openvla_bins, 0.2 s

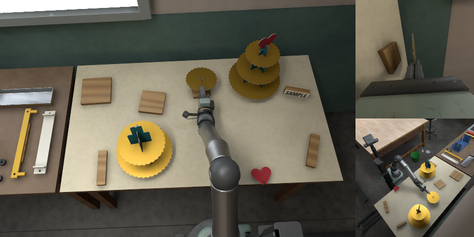R 114 -136 1414, -4 -82 56, -4 -56 -83, 2. Base. Camera 1314, -3 -44 -90

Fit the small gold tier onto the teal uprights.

123 129 116 128 124 119 0 128 128 128
